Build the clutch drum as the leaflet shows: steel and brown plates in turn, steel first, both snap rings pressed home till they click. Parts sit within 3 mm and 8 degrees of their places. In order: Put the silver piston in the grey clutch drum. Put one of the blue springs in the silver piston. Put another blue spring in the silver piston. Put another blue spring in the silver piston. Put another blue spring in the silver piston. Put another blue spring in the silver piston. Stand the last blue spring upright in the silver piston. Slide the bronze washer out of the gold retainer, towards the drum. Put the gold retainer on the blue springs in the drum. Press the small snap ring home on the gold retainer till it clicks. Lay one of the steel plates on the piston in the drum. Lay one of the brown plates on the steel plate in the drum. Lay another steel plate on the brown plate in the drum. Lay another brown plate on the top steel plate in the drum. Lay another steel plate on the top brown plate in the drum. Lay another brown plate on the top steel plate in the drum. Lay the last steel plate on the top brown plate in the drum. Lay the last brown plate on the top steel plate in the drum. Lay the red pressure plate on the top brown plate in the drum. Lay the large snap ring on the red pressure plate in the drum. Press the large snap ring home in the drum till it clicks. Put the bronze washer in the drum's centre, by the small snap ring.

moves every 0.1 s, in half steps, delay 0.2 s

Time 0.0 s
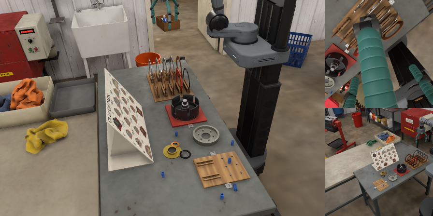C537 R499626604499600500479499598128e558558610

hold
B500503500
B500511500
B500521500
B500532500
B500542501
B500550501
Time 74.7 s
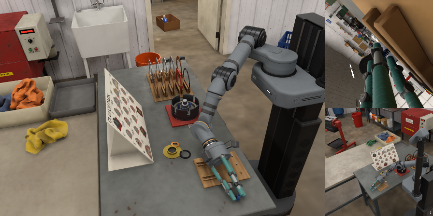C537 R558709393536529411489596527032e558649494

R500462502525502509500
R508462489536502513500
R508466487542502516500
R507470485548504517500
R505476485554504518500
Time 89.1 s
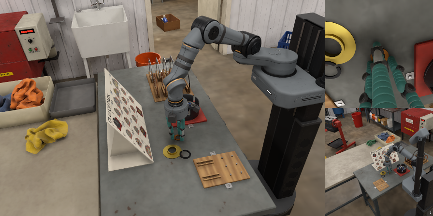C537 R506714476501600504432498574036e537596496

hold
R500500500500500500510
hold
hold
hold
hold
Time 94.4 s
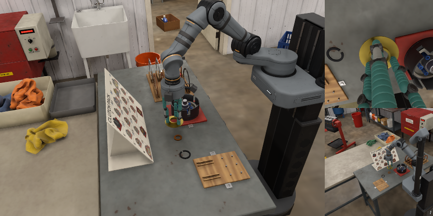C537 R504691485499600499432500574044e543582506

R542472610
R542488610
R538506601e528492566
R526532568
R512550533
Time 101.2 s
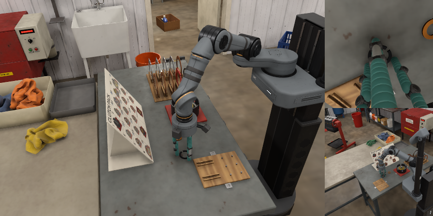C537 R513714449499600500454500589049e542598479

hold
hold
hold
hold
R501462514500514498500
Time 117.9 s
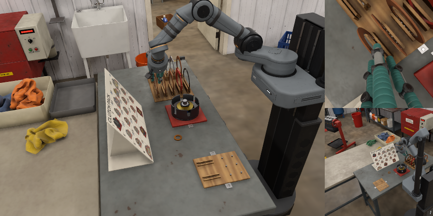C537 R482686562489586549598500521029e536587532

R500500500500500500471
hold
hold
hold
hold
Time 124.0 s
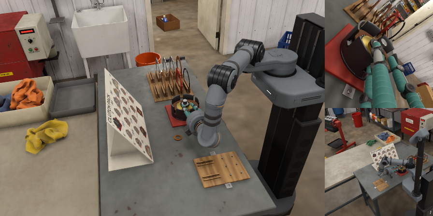C537 R521697506479523595495403523036e547625453

R506498471
R507496465
R506476467497500504500
R504440476495502507500
R495416503487506516497
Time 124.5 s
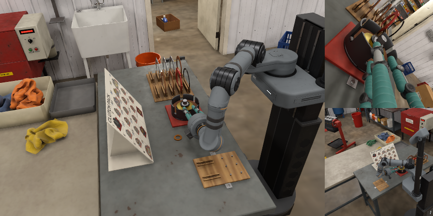C537 R522696500479523595495403523035e549625449

R484408540479510525500
R471422576474514532500
R463446601471516537500
R460468613468520539500
R460482615466524540500
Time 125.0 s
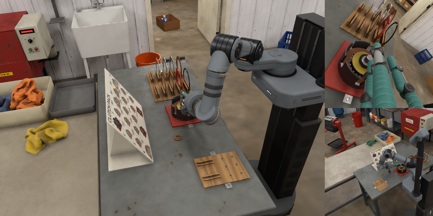C537 R518676509480537591518410541032e550600462

R458490614464528540500
R458496614464530540500
R460500615462534540497
R460502615462536538500
R458502614463536536500
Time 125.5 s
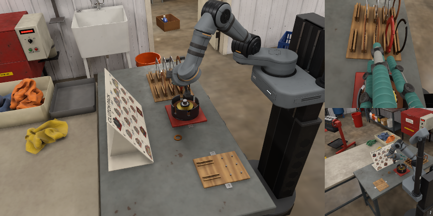C537 R506672540483559579559442556032e547582499

R458504612465538534500
R458506612468538531500
R458508612469536525500
R458510612472532521500
R458510612476530518500
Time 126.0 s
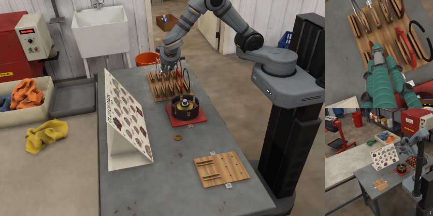C537 R495673572487578561590483540030e548576532

R463510601483524515500
R468508582490512508500e489530559
R480506553495504503500
R491504525
hold
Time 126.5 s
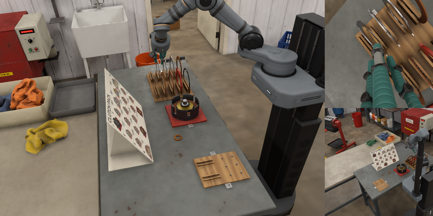C537 R486675599490586549598500521029e544582554

R498500498
hold
R500500500
hold
R499508504
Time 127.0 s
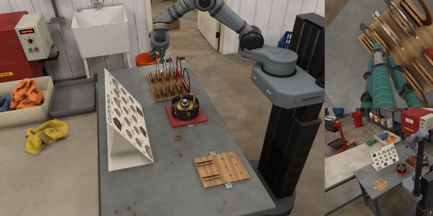C537 R485675601489586549598500521029e544583556

R498522512
R498534520
R498536522
R496530520
R497524514
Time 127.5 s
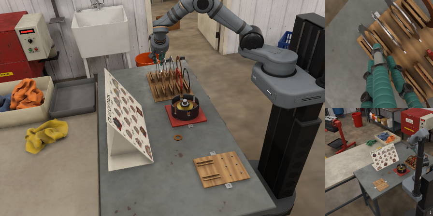C537 R484681604489586549598500521029e542586558

R499514508
R500506502
hold
hold
R500500500500500500471
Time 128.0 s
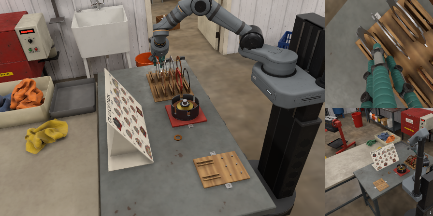C537 R484685606489586549598500521029e540589560

hold
hold
hold
hold
hold
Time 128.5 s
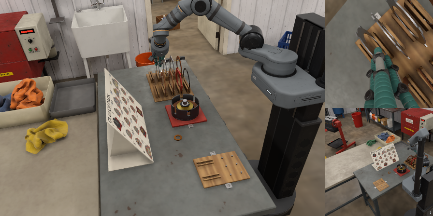C537 R484685606489586549598500521009e540589560

hold
hold
hold
hold
hold
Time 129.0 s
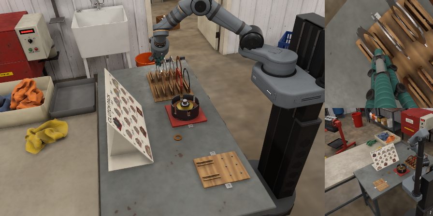C537 R484685606489586549598500521007e540589560

hold
R500488500
R500472500
R498450500
R501432496502498500500
R505408485507492497500
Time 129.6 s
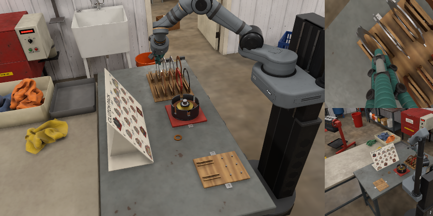C537 R484681606489587549598500521007e541588560

R513396466511486494500
R525412431519478487500
R537436401524472482500
R542458386529466477500
R545474382531464473500
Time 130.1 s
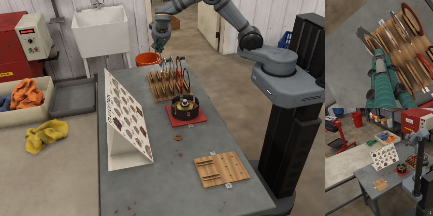C537 R488658596487582556594492534007e550575552

R545484380534464470500
R545490380535464466500
R543496378537464464500
R543502378540464463500
R545508378540468461500
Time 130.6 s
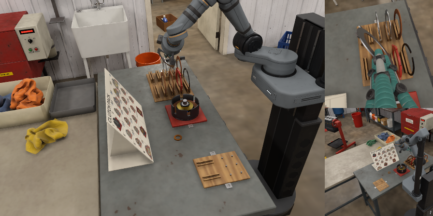C537 R500652563484566573571456555007e556569528

R545514378538472458500
R543520380538474458500
R543528382536476458500e489566366
R542542386534480460500e493576364
R540556398531484463500
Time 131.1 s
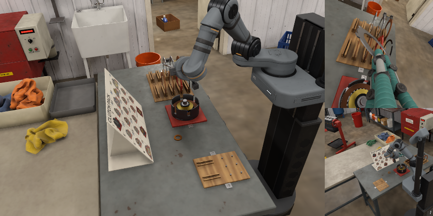C537 R512656530481542589531417546007e552577494

R532578415529488467500
R524596435524490472500
R512592468514494482500
R504576491504496491500
R500546502
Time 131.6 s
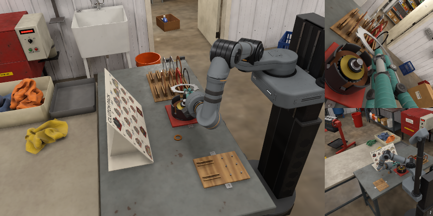C537 R521676506480523595498403523007e550603459

R500518502
hold
hold
hold
hold
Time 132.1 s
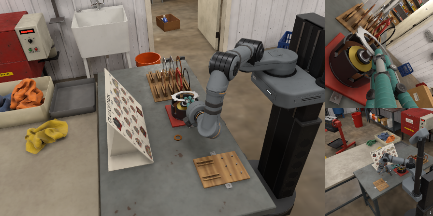C537 R521685506479523595495403523007e549613455

R500512500502500500500
R500526500
R498530500502500500500
R498528500
R500528500
R502528500
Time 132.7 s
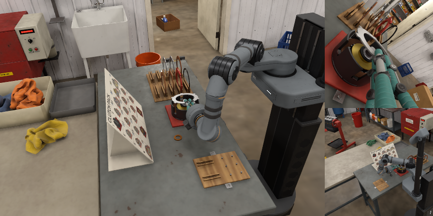C537 R521689506480522595495402522007e548618454

R500526500
R500524500
R500516500
hold
hold
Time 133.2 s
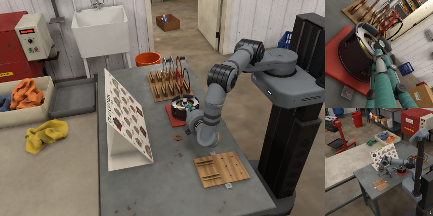C537 R521696506480522595495402522007e547625453

hold
R500500500502500500522
hold
R500500500500500500500
hold
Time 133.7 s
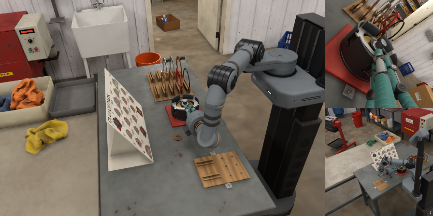C537 R521697506480522595495403522010e547626453

hold
hold
R501500494
R503500482
R506498471
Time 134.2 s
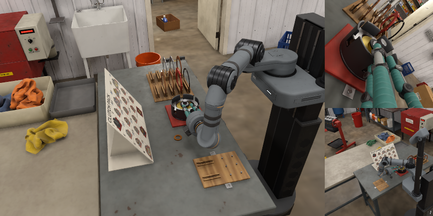C537 R521697506480522595495403522029e547626453

R507496463
R506476469495502505500
R502442480487504516500
R490422510476510530500
R476422550463518544500
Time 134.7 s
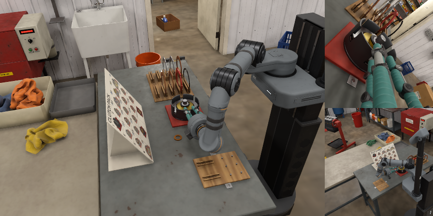C537 R522695499480523595497403523029e550624449

R462440582453526554500
R457462598448532557500
R457478600448540557500e495418658
R457488598449546555500
R455494599450550552500
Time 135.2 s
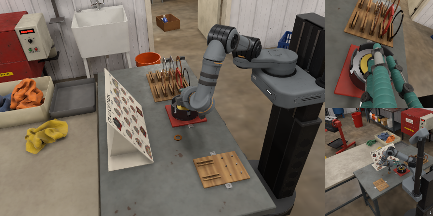C537 R515678513482549585541425552029e549593476

R454498601450554548500
R454500603451556544500
R454502605456552537500
R457502596467542526500
R463502578479526514500
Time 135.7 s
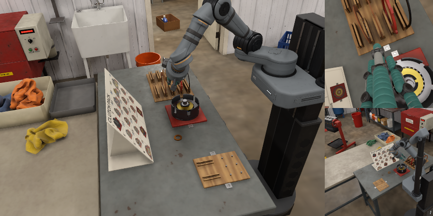C537 R502676541487578561589482541029e550579517

R474502550491512506500
R488500522
R497500506
hold
hold
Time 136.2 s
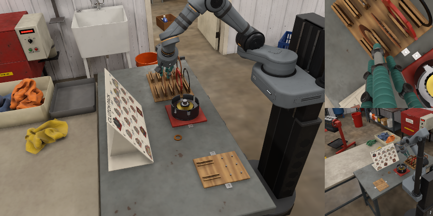C537 R494676559489587549598500521029e548578534

R499514506500500500500
R495528513
R492536519
R494536519
R497528516
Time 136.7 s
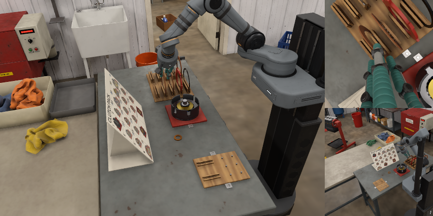C537 R494679561489586549598500521029e547580535

R498518510
R499508504
hold
R500500500
R500500500500500500471
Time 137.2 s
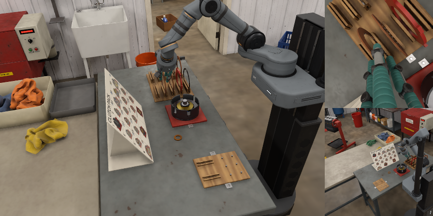C537 R493686564489586549598500521029e544583536

hold
hold
hold
hold
hold
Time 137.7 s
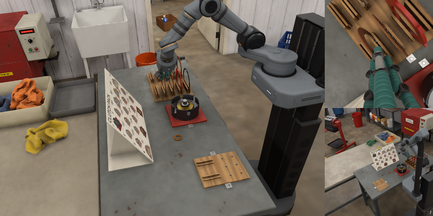C537 R493686564489586549598500521013e544583536

hold
hold
hold
hold
hold
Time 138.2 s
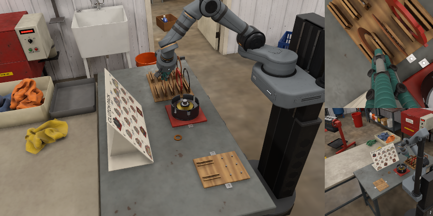C537 R493686564489586549598500521008e544583536

hold
R500488500
R500474500
R500452500
R500430498502498500500
R503406494509488494500
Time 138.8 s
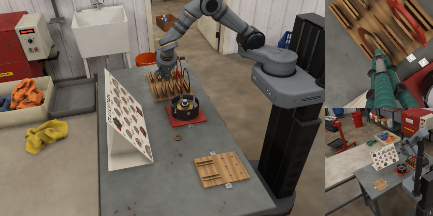C537 R493683564489586549598500521007e545582537

R508392487519474485500
R521404455533460478500
R537432424542452469500
R545472401550448461500
R551508392554446453500
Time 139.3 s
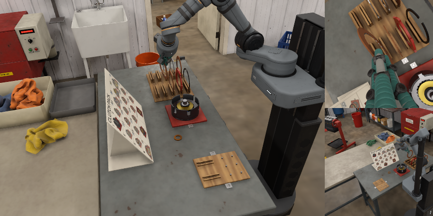C537 R495659560487581557592488538007e554571532

R551532392555448445500
R550542396556454443500
R548550397554460441500e475584343
R548556399552466443500e485600342
R546564407545474445500e493612354
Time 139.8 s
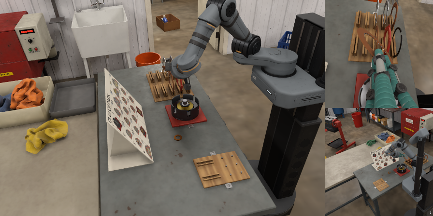C537 R508661532482552583548431554007e551579497

R540570416540480453500
R530570440527488466500
R517564466514494482500
R508540489503498493500
R502516498
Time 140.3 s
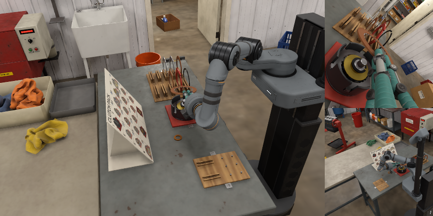C537 R520681507480522595498403522007e549613457

hold
hold
R500512500
R500526500500498500500
R500530500
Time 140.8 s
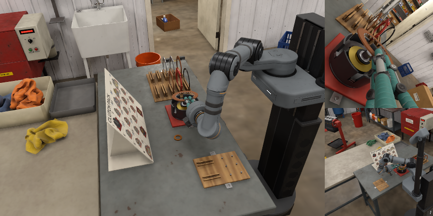C537 R521685506479523595496403522007e549614457

R498526498
R500524500
R500526500
R500526500
R500524500
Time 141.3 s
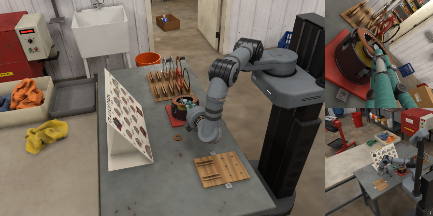C537 R521692506479523595495403522007e549621455

R500516500
hold
hold
R500498500
hold
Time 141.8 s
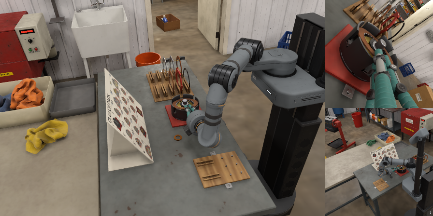C537 R521697506479523595495403522007e548625454

hold
R500500500500500500521
hold
hold
hold
hold
